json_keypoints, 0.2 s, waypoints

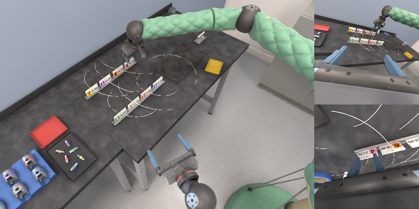R 933 -599 79, 26 -17 -95, 58 82 1, 38. L 690 -96 156, 56 -80 -21, -81 -59 8, 110. Camera 675 192 826, 9 -56 -82, -99 -14 -1
{"right": {"points": [901.9, -578.5, 193.2, 916.4, -623.0, 79.0, 949.9, -575.7, 79.5]}, "left": {"points": [622.8, -0.1, 181.5, 638.1, -134.2, 160.9, 742.8, -57.7, 151.1]}}

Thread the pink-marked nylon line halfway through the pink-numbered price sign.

{"right": {"points": [894.4, -572.7, 177.7, 913.3, -619.7, 65.1, 945.5, -571.5, 65.4]}, "left": {"points": [622.8, -0.3, 181.5, 638.1, -134.3, 160.8, 742.8, -57.9, 151.1]}}
